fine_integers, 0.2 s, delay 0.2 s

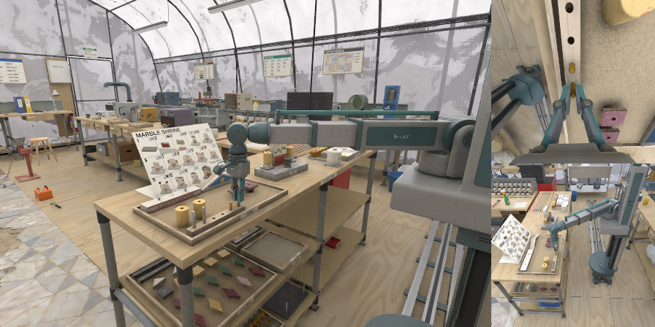R 578 451 928, 0 0 -100, 100 1 0, 9. Base. Camera -16 1086 1294, 64 -72 -27, -75 -66 0
57766,45107,92791,-22061,-22358,1,860,0,0,0

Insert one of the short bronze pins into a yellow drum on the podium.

59245,41751,96369,-22060,-22358,-1,0,-1,-3,1
